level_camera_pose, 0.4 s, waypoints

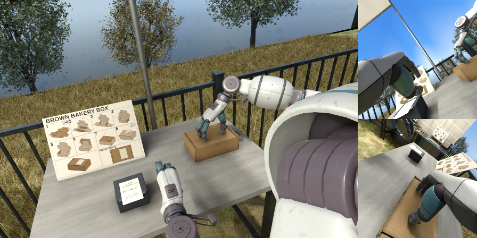R 106 624 921, -1 100 -1, -92 -1 -39, 80, tips 22 8 154, 30 108 154, 6 108 154. L -106 572 593, -29 54 79, 16 84 -52, 28, tips 21 -34 153, 30 -82 155, 6 -82 155. Base. Camera 722, -5 49 87, 99 10 0
R526656480499600499408499461080t500500500i500500500m500500500 L474643398471554579516584448028t500500500i500500500m500500500 B500500500

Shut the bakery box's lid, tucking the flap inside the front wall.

R526656480498600500408498461079t498501499m500499500 L454641381470551581517586452028m500499500
